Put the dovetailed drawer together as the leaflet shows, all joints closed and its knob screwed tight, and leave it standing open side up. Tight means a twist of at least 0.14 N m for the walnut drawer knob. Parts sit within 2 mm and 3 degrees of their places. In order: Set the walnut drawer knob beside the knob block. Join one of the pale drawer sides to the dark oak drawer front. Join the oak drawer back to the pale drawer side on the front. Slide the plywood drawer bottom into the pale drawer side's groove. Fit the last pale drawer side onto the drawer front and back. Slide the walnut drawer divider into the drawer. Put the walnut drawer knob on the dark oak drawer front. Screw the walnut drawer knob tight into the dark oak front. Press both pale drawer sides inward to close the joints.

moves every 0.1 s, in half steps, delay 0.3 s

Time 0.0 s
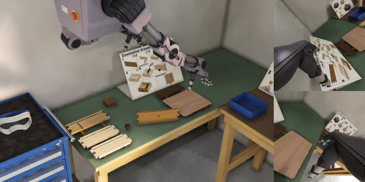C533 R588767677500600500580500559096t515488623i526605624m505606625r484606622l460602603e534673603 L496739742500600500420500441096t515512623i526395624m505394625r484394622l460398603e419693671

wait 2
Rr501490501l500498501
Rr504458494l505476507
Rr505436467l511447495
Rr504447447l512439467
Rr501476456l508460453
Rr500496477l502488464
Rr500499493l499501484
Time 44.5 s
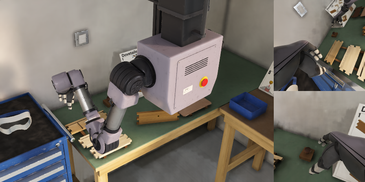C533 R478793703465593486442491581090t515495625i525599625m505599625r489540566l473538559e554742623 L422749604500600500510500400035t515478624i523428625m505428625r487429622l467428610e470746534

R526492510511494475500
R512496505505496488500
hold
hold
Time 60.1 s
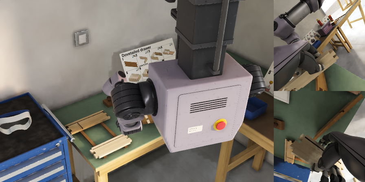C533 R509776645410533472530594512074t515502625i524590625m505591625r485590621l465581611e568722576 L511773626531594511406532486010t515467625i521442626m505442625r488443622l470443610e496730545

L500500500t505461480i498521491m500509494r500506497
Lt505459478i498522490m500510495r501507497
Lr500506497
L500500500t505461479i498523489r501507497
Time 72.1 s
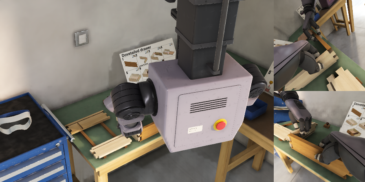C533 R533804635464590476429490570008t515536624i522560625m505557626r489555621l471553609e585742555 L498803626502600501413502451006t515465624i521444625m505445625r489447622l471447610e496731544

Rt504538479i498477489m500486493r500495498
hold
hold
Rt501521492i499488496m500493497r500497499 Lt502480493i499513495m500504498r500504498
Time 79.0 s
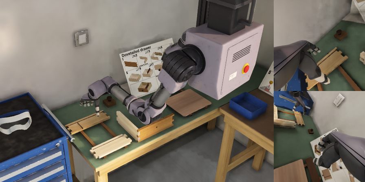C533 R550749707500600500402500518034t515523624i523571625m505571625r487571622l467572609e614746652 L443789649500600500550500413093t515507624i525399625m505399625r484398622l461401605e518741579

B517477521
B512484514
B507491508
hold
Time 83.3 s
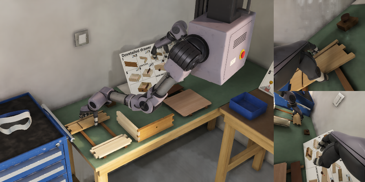C533 R537749725500600500400500505034t515523624i523571625m505571625r487571622l467572609e608746680 L438812654500600500560500420083t514500624i525402626m505402625r485402622l463412609e518739596

Li500501501m500501500r500502500l499495498
Li500503501m500502500r500503500
L500498500t500499500m500503500
Li500502500m500503500r500502500
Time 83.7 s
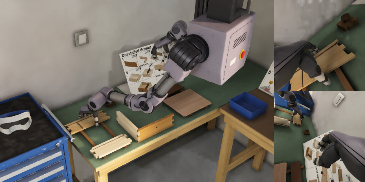C533 R537749725500600500400500505034t515523624i523571625m505571625r487571622l467572609e608746679 L438812654500600500560500420096t515509624i526395625m505395625r484395622l462405607e518739596

L500498500i500502500
hold
L500498500
L500492500
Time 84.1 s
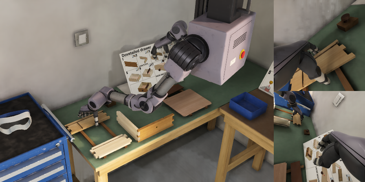C533 R537749725500600500400500505034t515523624i523571625m505571625r487571622l467572609e608746679 L438811654500600500560500420094t515508624i526399625m505398625r484398622l461402605e518739596

L500482500
L500466500
L500448500
L500432500
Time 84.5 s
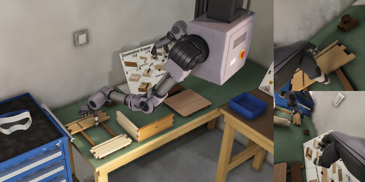C533 R537749725500600500400500505034t515523624i523571625m505571625r487571622l467572609e608746680 L438810654500600500560500420094t515507624i525399625m505398625r484398622l461402605e519739596

L500428500
L500436500
L500454500
L500472500
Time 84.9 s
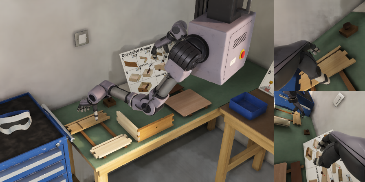C533 R537749725500600500400500505034t515523624i523571625m505571625r487571622l467572609e608746680 L438799654500600500560500420094t515508624i525399625m505399625r484398622l461402605e521741595

hold
hold
hold
L498516501
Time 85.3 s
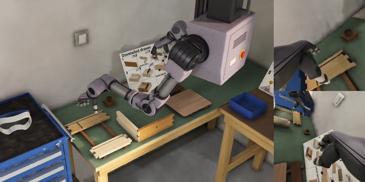C533 R537749725500600500400500505034t515523624i523571625m505571625r487571622l467572609e608746680 L439791654500600500560500420094t515508624i525399625m505399625r484398622l461402605e522741594

L498536501
L498562501
L498576501
L500576500
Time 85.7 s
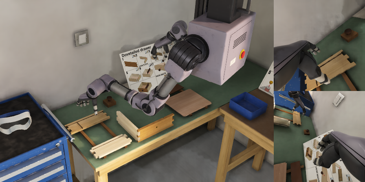C533 R537749725500600500400500505034t515523624i523571625m505571625r487571622l467572609e608746679 L438794654500600500560500420094t515508624i525399625m505399625r484398622l461402605e521741594

L500562500t500497500i500502500m500502500r500501500l500501501
L498540501t500493500i499506500m500505500r500504500l501504502
L500526500m500505500
L500514500t500494500i500505500m500505500r500504500
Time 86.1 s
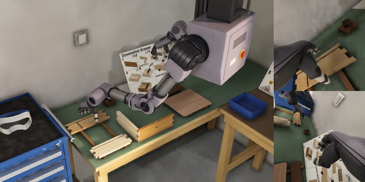C533 R537749725500600500400500506034t515523624i523571625m505571625r487571622l467572609e608746679 L438808654500600500560500420093t515507624i525400625m505399625r484398622l461402605e519739596

Lt500494500i499505500m500505500r500504500l501503501
Lt500493500i499505500m500505500r500504500l501504502
Lt500498500i500501500m500505500r500504500
Lt500497500i500501500m500501500r500505500l501503501
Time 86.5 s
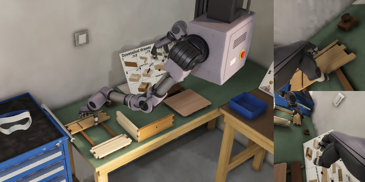C533 R537749725500600500400500505034t515523624i523571625m505571625r487571622l467572609e608746679 L438812654500600500560500420080t515500624i525406625m505404625r485403622l462406607e518739597

Lt500480500i499510501m500504500r501507500l501504501
Lt502463496i499519500m500509499
Lt503451491i498526499m500513499
Lr500506500
Lt503452490i498527498m500514499l500501500
hold
Ll500501500
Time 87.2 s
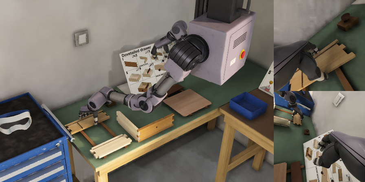C533 R537749725500600500400500505034t515523624i523571625m505571625r487571622l467572609e608746680 L438812654500600500560500420073t515496624i525408625m505407625r485407622l464413609e518739597

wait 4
L498498501
hold
hold
hold
Lt504463495i498520499m500511499r500505500
Lt501487500i499507500m500504500r500502500
L500498500t500501500i500499500m500499500r500499500
Ll500499500
L500498500i500499500m500499500r500499500l500498500
Lt500499500i500499500m500499500r500499500
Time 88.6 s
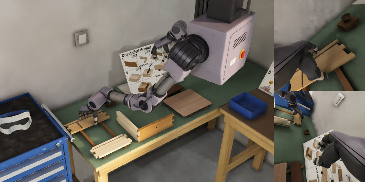C533 R537749725500600500400500505034t515523624i523571625m505571625r487571622l467572609e608746680 L438812655500600500560500420075t515497624i525407625m505407625r485407622l464414609e518739597

Lt500502500i500497500m500497500r500497500
Lt500506499i501494500m500494500r499494500l499494498
Lt500511499i501493500m500491500r499492500l498491497
Lt501509500i500496501m500491500r499493500l498490496
Lt501504501i500497500m500495500r500495500
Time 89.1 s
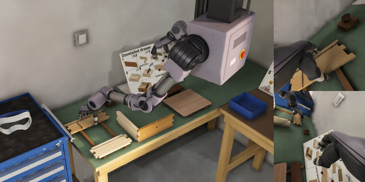C533 R537749725500600500400500505034t515523624i523571625m505571625r487571622l467572609e608746680 L438811654500600500560500420079t515499624i525405625m505405625r485405622l463412609e518739597

Lm500499500r500498500
Li500501500m500502500r500501500
Lm500503500r500502500
Lt500499500m500503500r500503500
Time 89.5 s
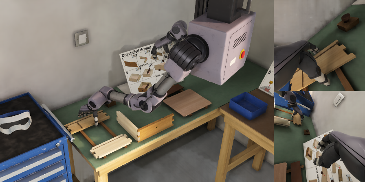C533 R537749725500600500400500505034t515523624i523571625m505571625r487571622l467572609e608746679 L438811655500600500560500420096t515510624i526398625m505395625r484396622l461402605e518739597

L500498500
hold
L500498500
L500498500
hold
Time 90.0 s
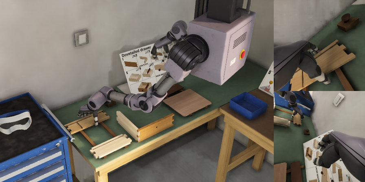C533 R537749725500600500400500505034t515523624i523571625m505571625r487571622l467572609e608746679 L438811655500600500560500420094t515507624i525399625m505398625r484398622l461401605e518739597

L500496500
L500488500
L500476500
L500456500
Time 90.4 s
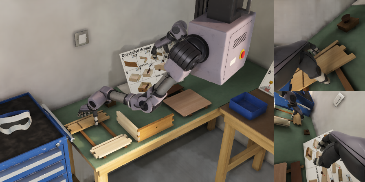C533 R537749725500600500400500505034t515523624i523571625m505571625r487571622l467572609e608746679 L438811655500600500560500420094t515507624i525399625m505398625r484399622l461401605e518739597

L500440500
L500428500
L500428500
L500444500
